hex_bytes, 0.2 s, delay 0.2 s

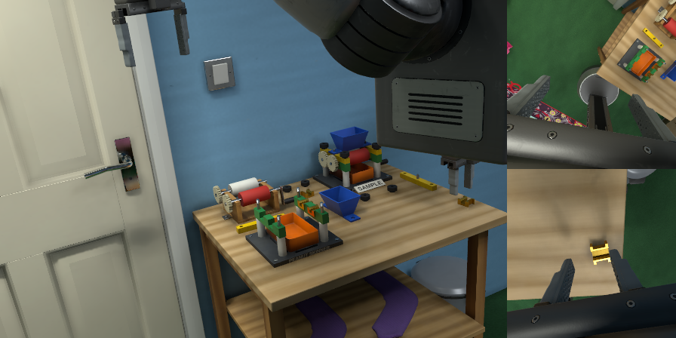R 491 558 1220, 0 100 0, 84 0 54, 50. L -188 92 926, 0 100 0, 71 0 70, 110. Base. Camera 611, -4 34 94, 99 12 0

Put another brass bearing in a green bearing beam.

7FE80E8098008008008B8800800800800800800000800800800
